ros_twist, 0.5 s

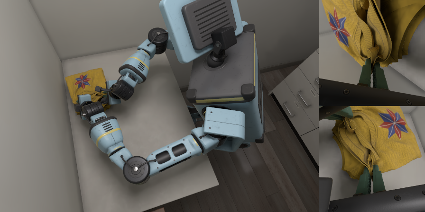R 597 101 97, 57 -22 -79, 33 -82 47, 7. L 706 181 94, 63 -39 -68, -25 72 -65, 6. Base. Camera 297 585 1053, 2 -45 -89, -98 -21 8

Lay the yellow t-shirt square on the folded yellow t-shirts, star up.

right_twist: {linear: {x: 0.000, y: 0.000, z: 0.000}, angular: {x: -0.01, y: 0.01, z: 0.00}}
right_gripper: {position: 0.035}
left_twist: {linear: {x: 0.000, y: 0.000, z: 0.000}, angular: {x: 0.00, y: 0.00, z: 0.00}}
left_gripper: {position: 0.035}
cmd_vel: {linear: {x: 0.000, y: 0.000}, angular: {z: 0.000}}
